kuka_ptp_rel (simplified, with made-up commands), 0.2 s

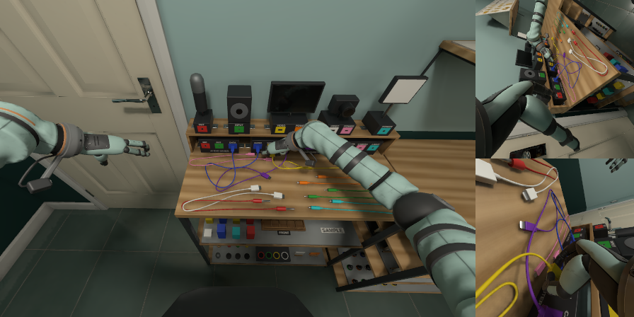R joints 54 40 -41 78 95 -63 -50, 607 -133 855, 43 -1 -90, 2 100 0, 8, tips 14 25 91, 15 53 92, 5 38 52. L joints 23 82 -3 128 104 -71 -10, 443 287 1025, 40 17 -90, -37 93 0, 81, tips 13 10 103, 18 -89 104, 3 -90 105. Torso joints 241. Base. Head 0 41. Camera 144 1 1363, 66 0 -75, 0 -100 0

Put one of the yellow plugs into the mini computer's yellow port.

R: PTP_REL {A1 1.54, A2 -0.98, A3 -0.29, A4 -3.38, A5 2.95, A6 -2.20, A7 -0.09}
R: GRIP(0.0)
